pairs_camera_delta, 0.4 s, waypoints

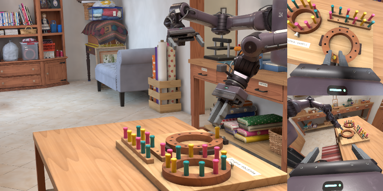R 185 -208 1871, 25 56 -79, -97 13 -22, 110. L 227 78 1443, -52 85 -12, -46 -15 87, 22. Camera 1303, -3 -98 -19

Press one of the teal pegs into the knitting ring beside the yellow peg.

R: position x=-1 y=+1 z=+0 rotation rx=+0.1 ry=-0.1 rz=+0.0 | L: position x=-157 y=+2 z=-38 rotation rx=+0.3 ry=+3.7 rz=+0.8 grip=+6
